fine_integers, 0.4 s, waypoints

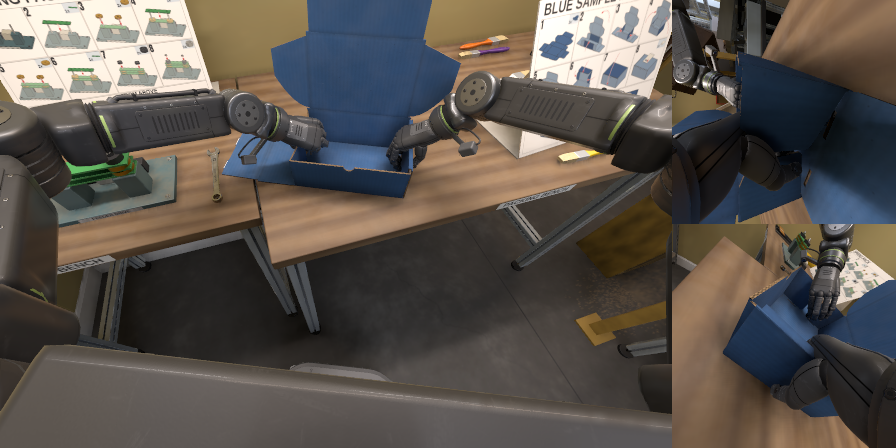R 572 -99 19, 3 -1 -100, 11 99 0, 7, tips 13 29 103, 17 47 103, 3 51 104, -11 49 101, -24 50 92. L 604 108 27, 61 -8 -79, 13 99 0, 7, tips 17 -23 103, 18 -41 105, 4 -43 103, -10 -40 101, -22 -43 92. Base. Head 6 57. Camera 117 7 467, 54 5 -84, 10 -99 0
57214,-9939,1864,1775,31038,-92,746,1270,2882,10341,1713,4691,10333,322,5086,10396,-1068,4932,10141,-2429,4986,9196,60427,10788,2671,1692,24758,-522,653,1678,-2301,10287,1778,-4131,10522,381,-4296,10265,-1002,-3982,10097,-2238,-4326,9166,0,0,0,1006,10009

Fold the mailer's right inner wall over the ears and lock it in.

57051,-9980,208,1827,31390,-27,0,1428,4099,9939,1709,4591,10304,324,5104,10404,-1068,4912,10133,-2293,5015,9199,60617,10815,2362,1682,24711,-557,2259,1116,-1783,10500,1783,-5348,10594,379,-5212,10509,-1005,-5264,10214,-2340,-5399,9167,-2,-4,-3,1011,10008
